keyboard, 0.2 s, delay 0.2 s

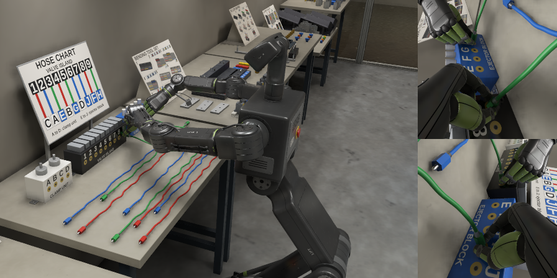R -248 901 2114, -59 78 20, -37 -4 -93, 1, tips 22 34 124, 16 56 124, 7 45 62, -10 43 56, -22 42 51. L -317 902 1923, -57 79 23, -32 4 -95, 0, tips 14 -36 124, 18 -58 125, 7 -45 62, -10 -43 56, -22 -42 51. Base. Camera 1804, 2 43 90, 100 -5 0

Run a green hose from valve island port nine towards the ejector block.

R> a1 f2 s1 x1 thumb -2 0 -1 L> f1 w1 x1
